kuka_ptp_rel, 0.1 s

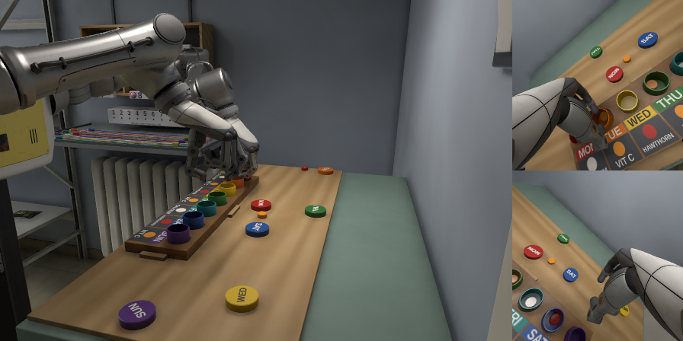R joints 82 43 -58 93 -118 80 -127, 663 -27 998, 0 0 -100, 97 22 0, 18, tips 16 27 122, 17 75 124, 7 47 80, -11 43 71. L joints 78 73 -80 126 68 -72 78, 587 248 919, -26 -1 -97, -97 -4 26, 13, tips 16 -30 122, 18 -71 123, 7 -47 75, -11 -45 66. Torso joints 643. Base. Camera 948 -630 1208, -31 91 -28, 95 32 0

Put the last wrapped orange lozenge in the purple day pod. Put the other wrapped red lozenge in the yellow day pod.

R: PTP_REL {A1 0.22, A2 -0.38, A3 -0.12, A4 -0.27, A5 -0.22, A6 0.33, A7 0.57}
R: GRIP(18.3)
L: GRIP(13.0)
